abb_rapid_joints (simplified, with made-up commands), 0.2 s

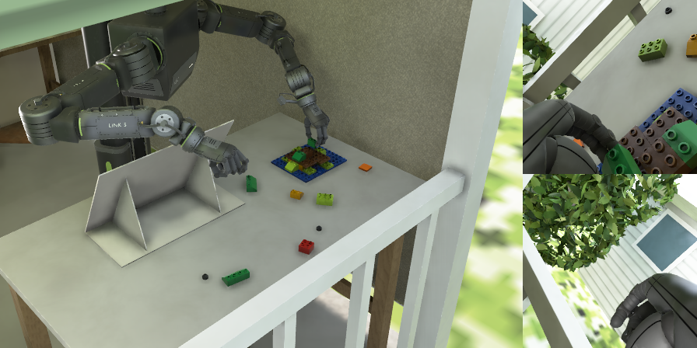R joints 104 114 -103 129 65 -39 25, 417 -441 274, 34 0 -94, 94 0 34, 15, tips 14 20 91, 14 59 91, 5 37 62, -8 34 55, -17 33 50. L joints 65 47 -90 107 45 -46 39, 509 112 78, 1 0 -100, -82 57 -1, 26, tips 13 -20 104, 19 -58 105, 6 -58 105, -8 -34 48, -18 -34 43. Torso joints 764. Base. Camera 807 -1604 1077, -22 81 -55, 96 27 0
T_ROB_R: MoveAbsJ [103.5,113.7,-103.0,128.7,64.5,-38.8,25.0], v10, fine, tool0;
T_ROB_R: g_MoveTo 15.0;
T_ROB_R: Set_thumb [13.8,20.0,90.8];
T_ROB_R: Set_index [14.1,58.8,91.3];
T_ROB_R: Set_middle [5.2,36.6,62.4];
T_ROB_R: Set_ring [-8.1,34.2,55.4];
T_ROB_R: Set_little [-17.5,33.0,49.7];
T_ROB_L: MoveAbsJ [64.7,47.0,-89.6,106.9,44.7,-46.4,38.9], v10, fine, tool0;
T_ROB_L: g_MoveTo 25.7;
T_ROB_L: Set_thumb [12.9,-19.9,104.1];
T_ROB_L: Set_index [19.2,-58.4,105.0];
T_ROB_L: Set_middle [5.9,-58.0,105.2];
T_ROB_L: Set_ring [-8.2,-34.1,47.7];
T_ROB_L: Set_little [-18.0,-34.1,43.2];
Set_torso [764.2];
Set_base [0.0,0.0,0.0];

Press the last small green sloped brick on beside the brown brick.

T_ROB_R: MoveAbsJ [103.6,113.7,-103.0,128.7,64.4,-38.9,25.1], v10, fine, tool0;
T_ROB_R: g_MoveTo 15.2;
T_ROB_R: Set_thumb [13.7,20.1,90.5];
T_ROB_R: Set_middle [5.2,36.7,61.6];
T_ROB_R: Set_ring [-8.1,34.3,54.8];
T_ROB_R: Set_little [-17.2,32.9,49.6];
T_ROB_L: MoveAbsJ [63.7,47.5,-89.5,107.7,43.5,-46.5,40.2], v40, fine, tool0;
T_ROB_L: g_MoveTo 10.9;
T_ROB_L: Set_thumb [15.5,-47.9,93.4];
T_ROB_L: Set_index [17.8,-44.8,101.1];
T_ROB_L: Set_middle [5.0,-43.4,99.3];
T_ROB_L: Set_ring [-8.2,-34.3,47.4];
T_ROB_L: Set_little [-17.7,-34.2,43.2];
Set_base [0.1,0.1,0.0];
